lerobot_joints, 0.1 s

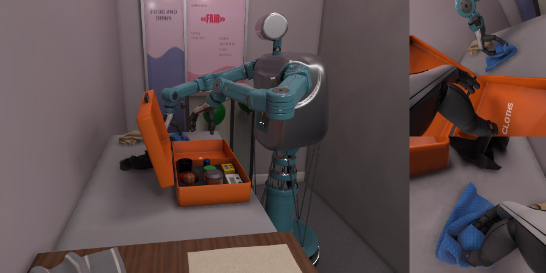R joints 82 13 -83 58 73 -81 22, 558 -101 839, -50 -21 -84, 78 33 -54, 46, tips 15 16 125, 21 78 125, 5 78 126. L joints 83 60 -77 128 64 -62 33, 453 167 955, 0 -1 -100, -79 62 -1, 74, tips 15 -2 124, 21 -92 125, 4 -91 125. Torso joints 277. Base. Camera 620 1407 1340, -13 -94 -31, -99 14 0
{"right_j1.pos": 82.1, "right_j2.pos": 13.3, "right_j3.pos": -82.5, "right_j4.pos": 58.0, "right_j5.pos": 72.9, "right_j6.pos": -80.5, "right_j7.pos": 21.9, "right_grip.pos": 48, "right_thumb_x.pos": 15.3, "right_thumb_y.pos": 16.3, "right_thumb_z.pos": 124.7, "right_index_x.pos": 21.3, "right_index_y.pos": 77.6, "right_index_z.pos": 125.4, "right_middle_x.pos": 4.5, "right_middle_y.pos": 77.9, "right_middle_z.pos": 125.6, "left_j1.pos": 82.5, "left_j2.pos": 60.2, "left_j3.pos": -76.9, "left_j4.pos": 127.9, "left_j5.pos": 64.1, "left_j6.pos": -61.5, "left_j7.pos": 32.7, "left_grip.pos": 78, "left_thumb_x.pos": 14.9, "left_thumb_y.pos": -2.1, "left_thumb_z.pos": 124.2, "left_index_x.pos": 21.4, "left_index_y.pos": -91.7, "left_index_z.pos": 125.4, "left_middle_x.pos": 4.0, "left_middle_y.pos": -91.5, "left_middle_z.pos": 125.2, "t1.pos": 277.0, "forward.pos": 0.0, "left.pos": 0.0, "turn_left.pos": 0.0}

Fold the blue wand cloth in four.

{"right_j1.pos": 82.2, "right_j2.pos": 13.3, "right_j3.pos": -82.5, "right_j4.pos": 57.9, "right_j5.pos": 72.9, "right_j6.pos": -80.6, "right_j7.pos": 21.8, "right_grip.pos": 45, "right_thumb_x.pos": 15.3, "right_thumb_y.pos": 19.3, "right_thumb_z.pos": 124.7, "right_index_x.pos": 21.3, "right_index_y.pos": 74.6, "right_index_z.pos": 125.4, "right_middle_x.pos": 4.5, "right_middle_y.pos": 74.9, "right_middle_z.pos": 125.6, "left_j1.pos": 82.5, "left_j2.pos": 60.2, "left_j3.pos": -76.9, "left_j4.pos": 127.9, "left_j5.pos": 64.1, "left_j6.pos": -61.5, "left_j7.pos": 32.7, "left_grip.pos": 78, "left_thumb_x.pos": 15.0, "left_thumb_y.pos": -2.2, "left_thumb_z.pos": 124.2, "left_index_x.pos": 21.4, "left_index_y.pos": -92.6, "left_index_z.pos": 125.4, "left_middle_x.pos": 4.1, "left_middle_y.pos": -92.0, "left_middle_z.pos": 125.2, "t1.pos": 277.0, "forward.pos": 0.0, "left.pos": 0.3, "turn_left.pos": 0.0}
